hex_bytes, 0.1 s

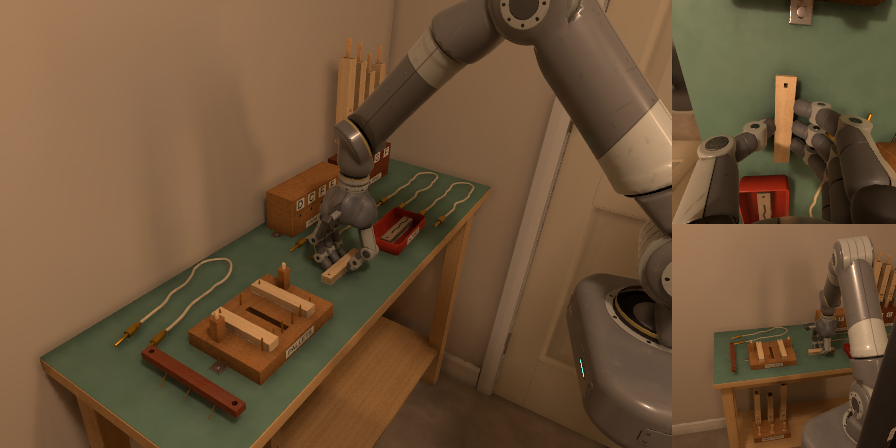R 48 600 898, -4 100 2, -84 -5 54, 19, tips 0 -23 175, 30 20 178, 0 20 178, -30 20 178. Camera 626, 3 50 87, 100 -5 0

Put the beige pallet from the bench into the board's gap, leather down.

801808773800800800F96800800800800800800800800800800800800
